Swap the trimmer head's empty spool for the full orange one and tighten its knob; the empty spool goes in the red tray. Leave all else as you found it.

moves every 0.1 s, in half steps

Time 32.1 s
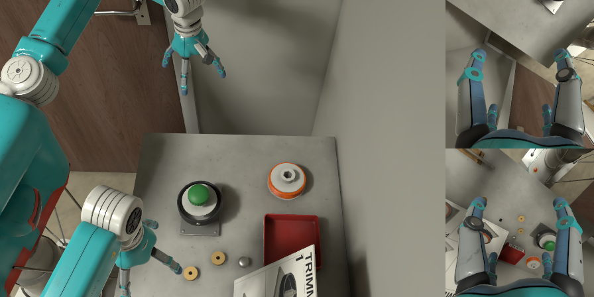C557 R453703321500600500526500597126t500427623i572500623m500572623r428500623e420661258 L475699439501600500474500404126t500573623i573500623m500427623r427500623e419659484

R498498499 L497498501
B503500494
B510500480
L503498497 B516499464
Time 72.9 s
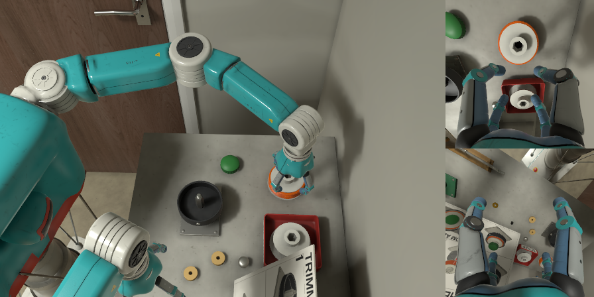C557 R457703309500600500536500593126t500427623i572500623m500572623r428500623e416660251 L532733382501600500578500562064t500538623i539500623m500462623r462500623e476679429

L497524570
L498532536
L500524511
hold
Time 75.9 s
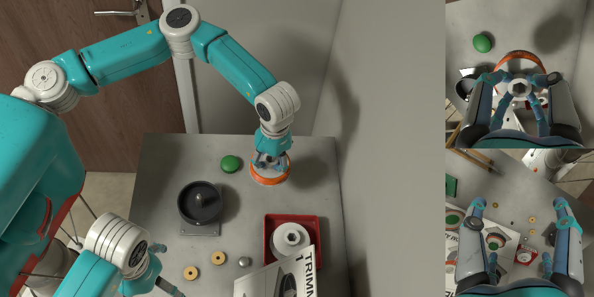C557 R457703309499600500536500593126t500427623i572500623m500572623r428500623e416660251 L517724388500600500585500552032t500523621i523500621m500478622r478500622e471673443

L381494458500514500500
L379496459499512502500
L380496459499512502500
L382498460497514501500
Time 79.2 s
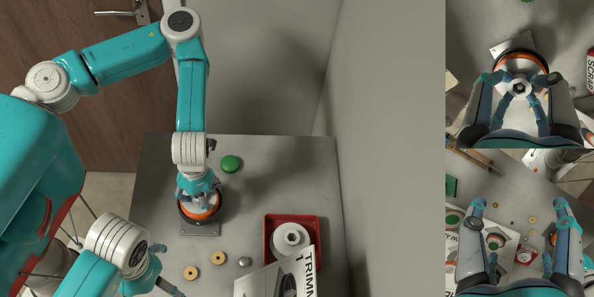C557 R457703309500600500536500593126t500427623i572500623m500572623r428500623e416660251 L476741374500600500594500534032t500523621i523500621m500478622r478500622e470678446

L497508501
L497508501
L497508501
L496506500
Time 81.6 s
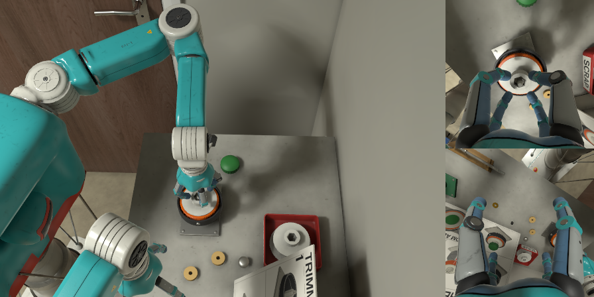C557 R456703309500600500536500593126t500427623i572500623m500572623r428500623e416660251 L477737376500600500594500534046t500530622i529500622m500471623r471500623e469676448

L545466581i510500501
L551488592m500495500r495500500
L554500596t500502500i503500500
L553510593
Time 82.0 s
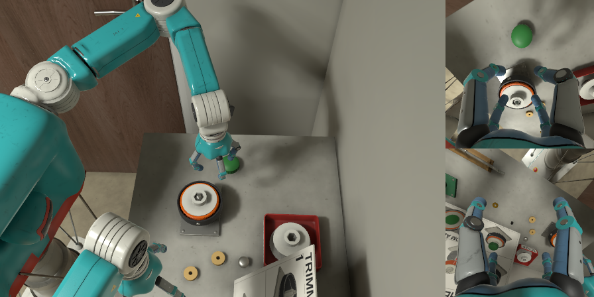C557 R457703309500600500536500593126t500427623i572500623m500572623r428500623e416660251 L488733395500600500594500534064t500539623i539500623m500461623r461500623e460672462

L542538578m500499500
L527564554
L514566529
L504550510
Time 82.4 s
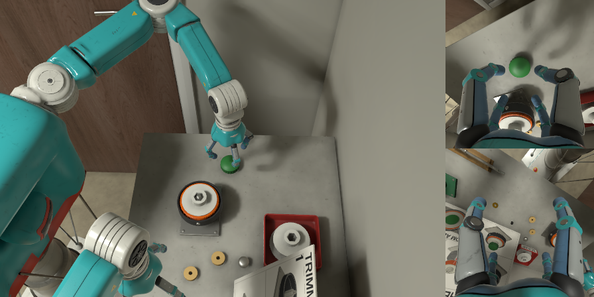C557 R457703309500600500536500593126t500427623i572500623m500572623r428500623e416660251 L495744407500600500594500534066t500540623i540500623m500461623r461500623e456676467

L499526502
hold
hold
hold
hold
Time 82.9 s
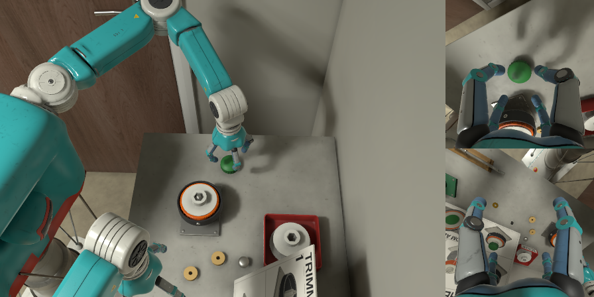C557 R457703309500600500536500593126t500427623i572500623m500572623r428500623e416660251 L495748407500600500594500534066t500540623i540500623m500461623r461500623e457677466

L497514501e504502495
L497534503e503508497
L498544504
L499544502t500496500i496500500m500504500r504500500
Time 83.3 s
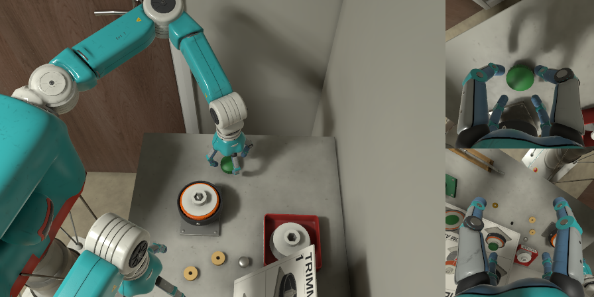C557 R456703309499600500536500593126t500427623i572500623m500572623r428500623e416661251 L495754407500600500594500534066t500540623i540500623m500461623r461500623e457679466

L499534502t500489500i488500500m500511500r511500500
L497526501t500496501i497500500m500503500r503500500
L497512501t500491498i487500497m500514497r514500496
Lt500481492i472500488m500529488r529500487
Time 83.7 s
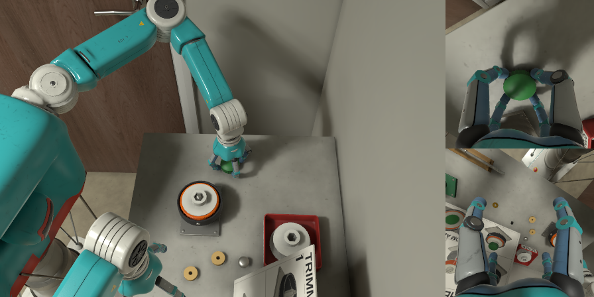C557 R457703309500600500536500593126t500427623i572500623m500572623r428500623e416661251 L495760408500600500594500534049t500531623i531500622m500469622r469500622e458682465

Lt500470485i459500477m500541476r541500476
Lt500470485i460500475m500540475r541500475
Li460500476r540500476
Lt500472486m500539476
Li461500477r539500477
Lt500473486i462500477m500538477
L500492500
L500472500t500473487i462500478r538500478
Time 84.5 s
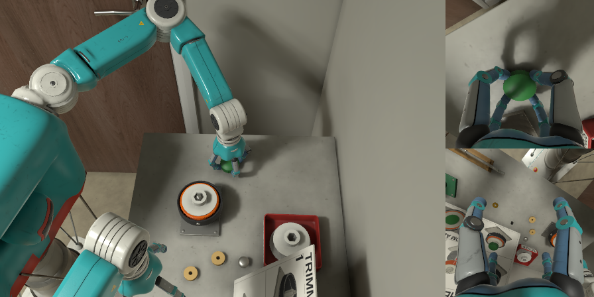C557 R457703309500600500536500593126t500427623i572500623m500572623r428500623e416661251 L495760408500600500594500534046t500530622i530500622m500471622r471500622e458682465

L498444499500496500500
L497414497500482500500
L495394491500466500500
L488390478500454500500
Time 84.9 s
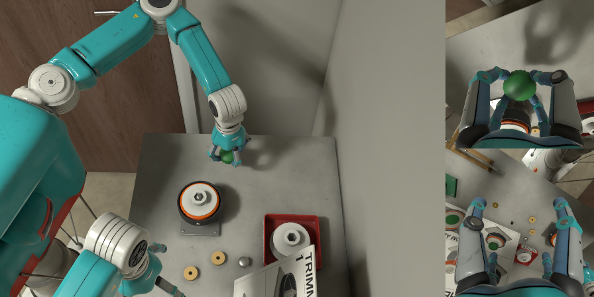C557 R457703309500600500536500593126t500427623i572500623m500572623r428500623e416661251 L495744407500600500589500546046t500530622i530500622m500471622r471500622e456675467

L476400458500450500500e505462487
L461436432502450501500
L448472410500452500500
L443494401500452500500
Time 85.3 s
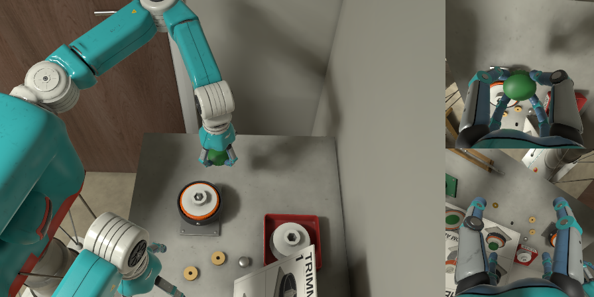C557 R456703309500600500536500593126t500427623i572500623m500572623r428500623e416660251 L487730393500600500567500574046t500530622i530500622m500471622r471500622e460671461

L445498402500452500500
L452508417500456500500
L463520437500464500500
L478524465500476500500
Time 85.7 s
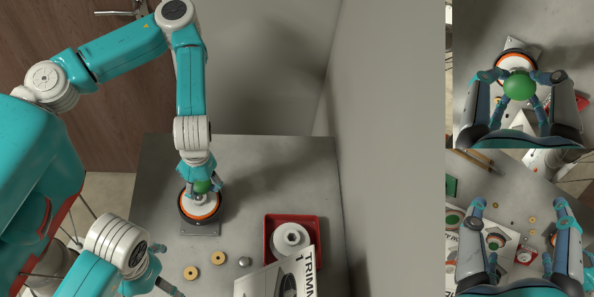C557 R456703309500600500536500593126t500427623i572500623m500572623r428500623e416660251 L477732376500600500541500591046t500530622i530500622m500471622r471500622e469674448

L490524487498488499500
L496524500e501506498
L497522501499498502500
L498510499
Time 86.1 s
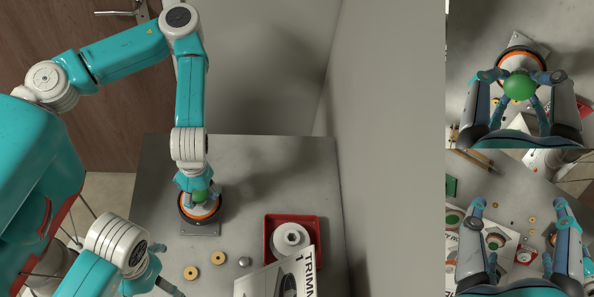C557 R456703309500600500536500593126t500427623i572500623m500572623r428500623e416660251 L476738374500600500535500594046t500530622i530500622m500471622r471500622e470675446

L498502499500500500500
hold
hold
L497498501500550500500
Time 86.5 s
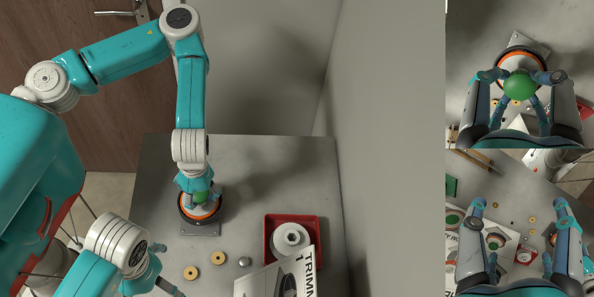C557 R457703309500600500536500593126t500427623i572500623m500572623r428500623e416660251 L476739374500600500535500594046t500530622i529500622m500471622r471500622e470676446

L497498501500598500500
L497498501500618500500
L497498501500620500500
L497498501498618499500
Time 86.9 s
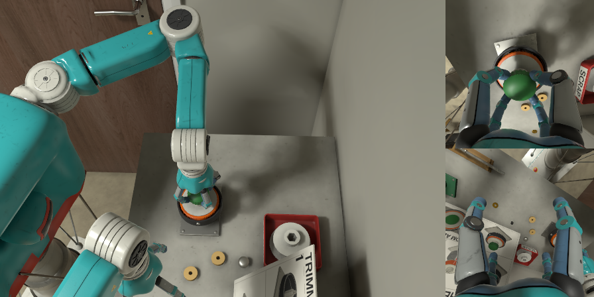C557 R457703309500600500536500593126t500427623i572500623m500572623r428500623e416660251 L476739374500600500586500551046t500530622i529500622m500471622r471500622e470677446

L497498501498618499500e499498497
L497498501500620500500
L498498499500620500500
L498498499499620502500
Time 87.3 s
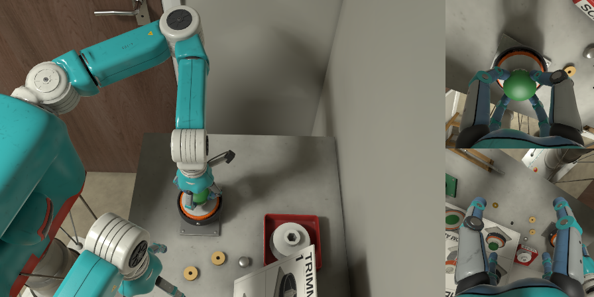C557 R457703309500600500536500593126t500427623i572500623m500572623r428500623e416661251 L476739374500600500590500457046t500530622i530500622m500471622r471500622e470677446

L497498501497622501500
L498498499498620499500e499498502
L498498499498620499500
L498498499499620502500
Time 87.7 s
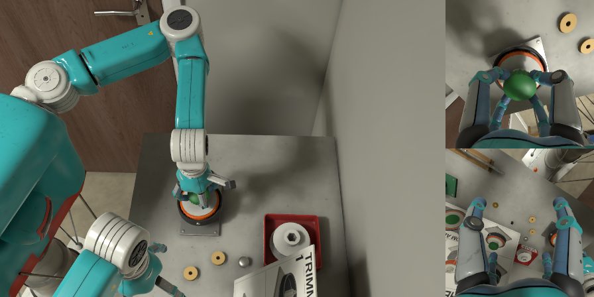C557 R457702309500600500536500593126t500427623i572500623m500572623r428500623e416660251 L476739374501600500524500403046t500530622i530500622m500471622r471500622e470677446

L498498499499620502500
L498498499499622502500
L498498499497622501500
L498498499499618502500e502498501
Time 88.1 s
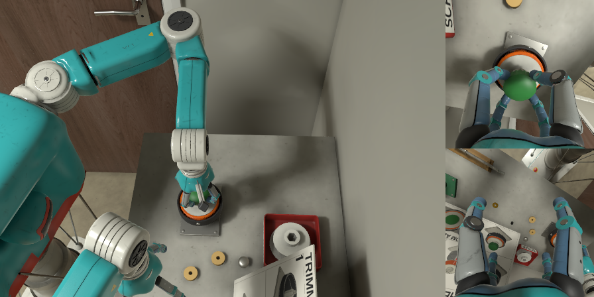C557 R456703309500600500536500593126t500427623i572500623m500572623r428500623e416660251 L476739374500600500440500420046t500530622i529500622m500471622r471500622e470679446

L498498499500618500500
L496498498500620500500
L497498501499620502500
L497498501499620502500
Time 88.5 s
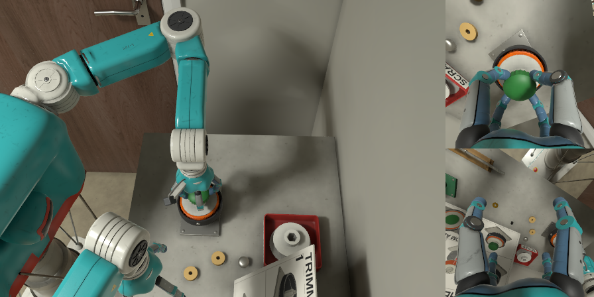C557 R457703309500600500536500593126t500427623i572500623m500572623r428500623e416660251 L476739374500600500400500494046t500530622i529500622m500471622r471500622e470679447

L497498501499620502500
L497498501500620500500t500474488m500537478r538500479e501496498
L496498500500620500500
L497498501500620500500
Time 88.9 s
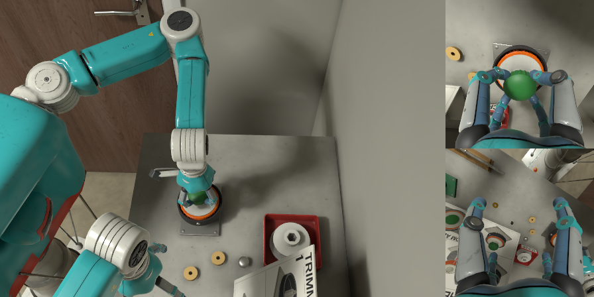C557 R457703309500600500536500593126t500427623i572500623m500572623r428500623e416661251 L476739374500600499432501573046t500530622i529500622m500471622r470500622e470679447

L497498501500612500500
L497498501502570501500
L497498501502528501500
Li463500479
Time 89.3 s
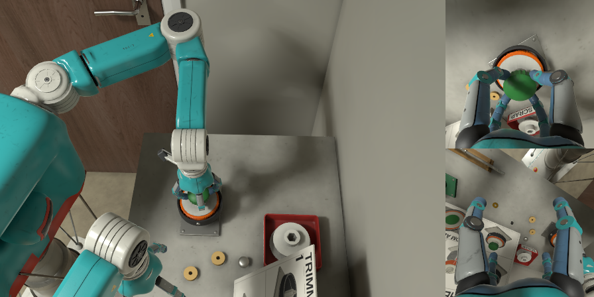C557 R457703309500600500536500593126t500427623i572500623m500572623r428500623e416660251 L476739374500600500479500598046t500530622i529500622m500471622r470500622e470679447

hold
Lt500480492i471500486m500530486r530500486
L497496501t500493498i489500497m500511497r511500497
Lt500501500i501500500m500499500r499500500
Lt500502500i502500500m500498500r498500500
L497496501500492500500t500503500i503500500m500497500r497500500
L497498501500450500500t500503500
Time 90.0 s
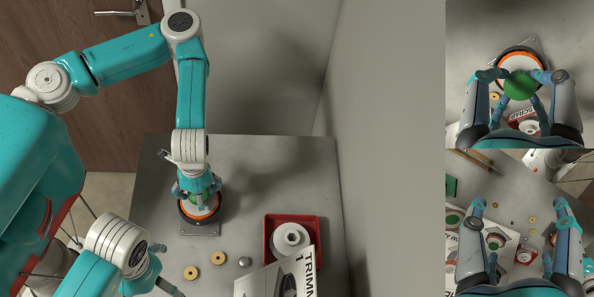C557 R457703309500600500536500593126t500427623i572500623m500572623r428500623e416660251 L476739374500600500479500598051t500532622i532500622m500468623r468500623e470679447

L498498499501404498500i502500500
L500496500501382498500t500501500r499500500e501494498
L500496500500378500500m500499500r499500500
L499496502500378500500t500501500i502500500m500498500r498500500
